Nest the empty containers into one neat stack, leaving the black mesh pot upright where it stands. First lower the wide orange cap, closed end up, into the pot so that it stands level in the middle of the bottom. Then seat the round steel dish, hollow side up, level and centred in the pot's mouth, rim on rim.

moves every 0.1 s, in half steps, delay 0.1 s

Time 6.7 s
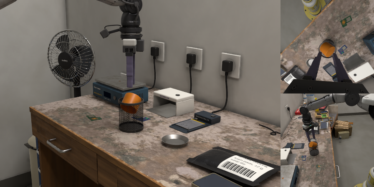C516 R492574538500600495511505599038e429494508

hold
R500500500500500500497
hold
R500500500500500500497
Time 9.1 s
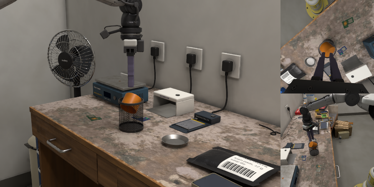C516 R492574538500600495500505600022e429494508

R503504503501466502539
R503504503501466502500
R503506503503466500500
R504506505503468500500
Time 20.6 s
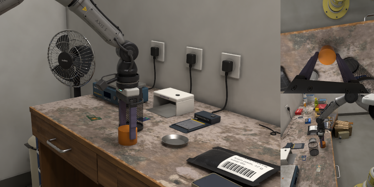C516 R490604509500600500457500590058e436494494

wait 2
R500474500500500500497
R500448500
R503428500
R500418500
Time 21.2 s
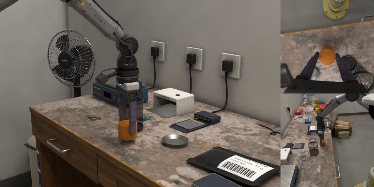C516 R490598509500600500457500590056e434491493

R500406503497500500500
R501402513496500498500
R501424544496500498497
R505454578
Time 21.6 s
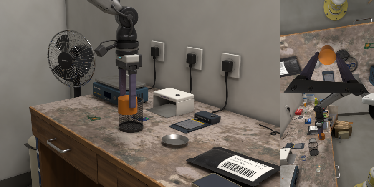C516 R490580510501600499457501590056e427482493

R505482597497498500500
R505498600
R503510580497500500500
R502514554
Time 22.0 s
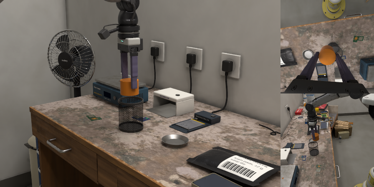C516 R491572530502600496456504590055e427487503

R503510527
R502504509502500499500
hold
hold
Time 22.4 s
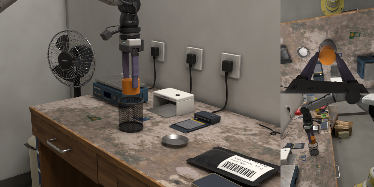C516 R492574538502600495456505590055e428491508

R500516497499500498500
R502530496496500498500
R502532493496500498500
R503530492496500498500
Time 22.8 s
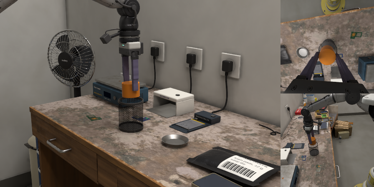C516 R492577537503600494456507590055e429492508

R502528493496500498500
R502526496495500497500
R502520499488500492500
R500516503482500492500
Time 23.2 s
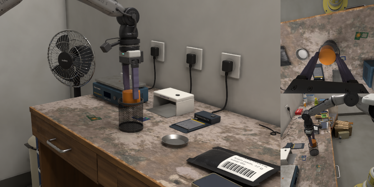C516 R492583536505599491457510589055e430494510

R498516504483500493500
R500518503489500494500
R499518498493500495500
R497516497494500500497
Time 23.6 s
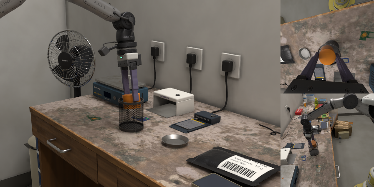C516 R492586537511597480458523588054e428496514

hold
R497512497498500501500
hold
hold
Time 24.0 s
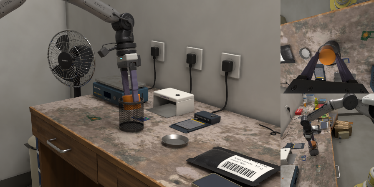C516 R492586537511597479458524587054e428497515

R499510496498500501506
R500510494
R502510493
R499510496
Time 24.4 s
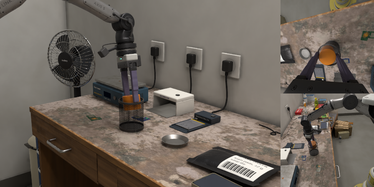C516 R493586536511597479458524587058e429497514

hold
hold
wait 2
R500510494497500500507
R501510492498500501500
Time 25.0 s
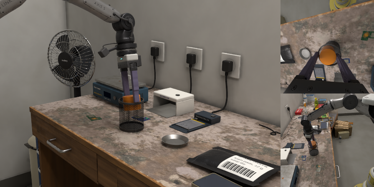C516 R493586536511597479458523587059e429497514

R501512492500500503500
R500514494503500503500
R499516496504500505500
R499516496503500503500
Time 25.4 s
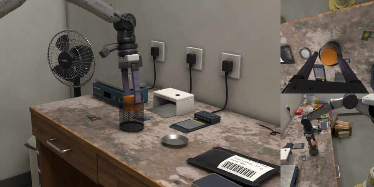C516 R493587535510598482457521588066e429496513

R499516496
R499518496498502501500
hold
R497516497497500500500
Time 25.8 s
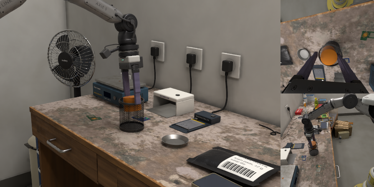C516 R493587535508598485457517589066e430496512

hold
hold
R497514497496500501491
hold
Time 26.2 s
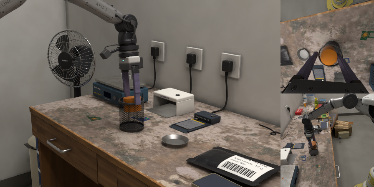C516 R493588535508599485457517589066e430496512

hold
R497510497
hold
R497510497498500501505
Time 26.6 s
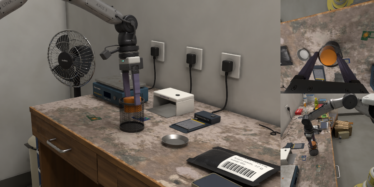C516 R493588535508598484457518589062e430497512

hold
hold
hold
hold
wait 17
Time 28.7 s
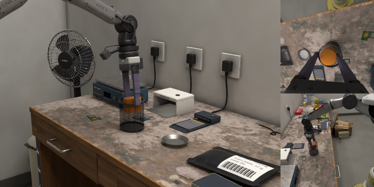C516 R493588535509598483457519588061e430497512

hold
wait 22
R497510497501500502500
R497512500510500505500
R496516501515500508500
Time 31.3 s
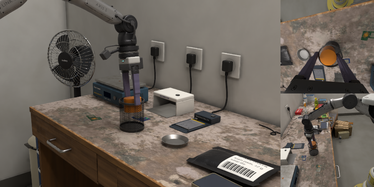C516 R493588535508599485457517589061e430497512

R496524501514500509500
R496530498512500508500
R496532498511500506500
R496534498508500506500
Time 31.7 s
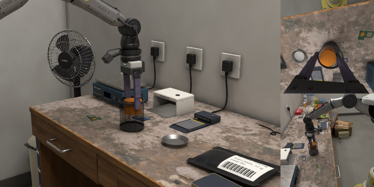C516 R493591535504600495457506590059e432497509

R499534498507500505500
R499532498505500503500
R497540497
R497546497498500501500
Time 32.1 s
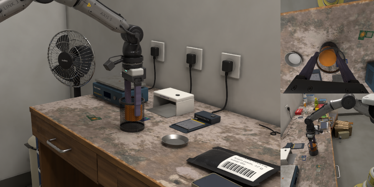C516 R493597535500600500456500590058e434499507

R500530500500500500508
R499526498
hold
hold
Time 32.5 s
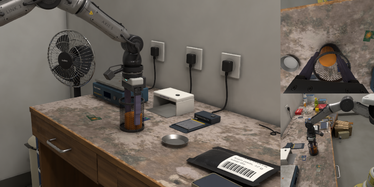C516 R493603535500600500456500590058e436503508

hold
R502502496500500500510
R502502493501500502509
R499508498514500507500
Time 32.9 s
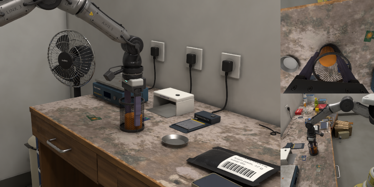C516 R493603534500600500456500590066e436503508

R498510507523500511500
R500504506517500507500
R500492503
R501482502501500502500
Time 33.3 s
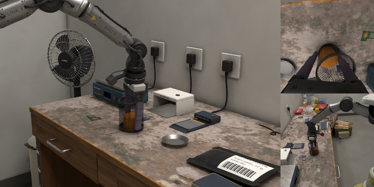C516 R493605535495599511457487589067e438505504

R500474500
R503468497
R505468490
R516480464
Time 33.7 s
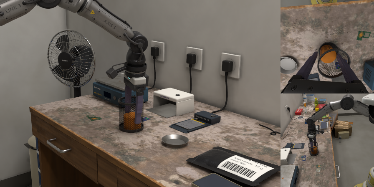C516 R493599535494599512457487589067e437502503

R529494442
R521502457
R507508486
R500510500
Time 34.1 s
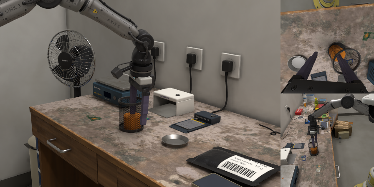C516 R497597526494599512457486589067e439502498

R500510500
R498506504
R495504510
R494502511
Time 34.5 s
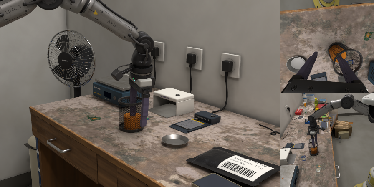C516 R497599527494599512457486589067e439503498

R494502511
R492502512
R494502511
R497494505
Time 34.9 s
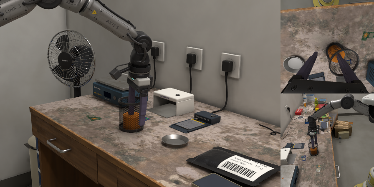C516 R496599529494599512457486589067e439502500

R498486501
hold
R500496500
hold
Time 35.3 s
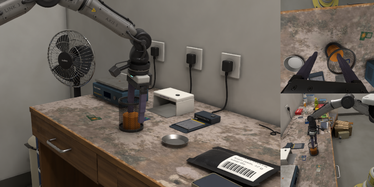C516 R495597530494599512457487589067e438501500

hold
R500468500500500500513
R502436499
R506414498
R511412488499500498500
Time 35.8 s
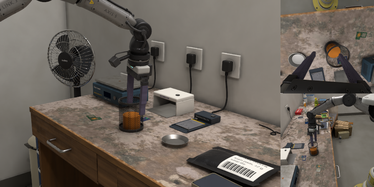C516 R495588529494599512457487589080e436498500

R535438464496500495500
R559474437493500495500
R570498425493500495500
R573508425492500494500
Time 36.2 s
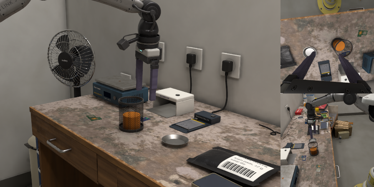C516 R505576520497600509457491590080e437497495

R568530432492500494500
R558552441493500492500
R535578464495500494500
R517592485
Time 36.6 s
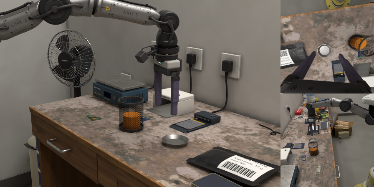C516 R517583507501600504456497590080e446511490

R506582498497500497500
R503560500
R500532503
R500510500
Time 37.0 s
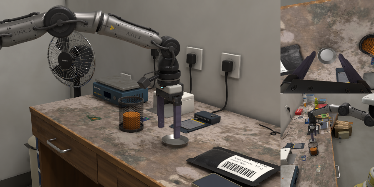C516 R520601505503600502456500590080e449519490

hold
R500500500
R500502500
R501514502
R501526502
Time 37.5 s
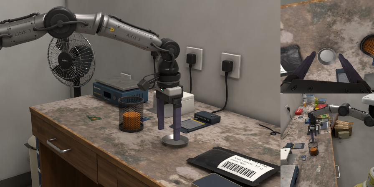C516 R520602505503600502456500590080e449520490

R503530503
R505524503
R508514503
R510504505
